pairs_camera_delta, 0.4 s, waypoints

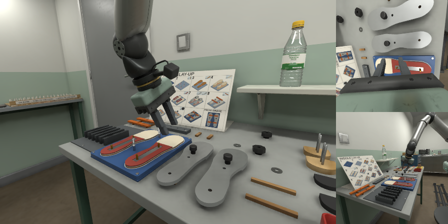R 2 38 429, 38 85 37, -55 53 -64, 36. Base. Camera 222, -3 -98 -22

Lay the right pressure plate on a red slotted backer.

position x=+68 y=+24 z=+11 rotation rx=-11.1 ry=-6.5 rz=+19.0
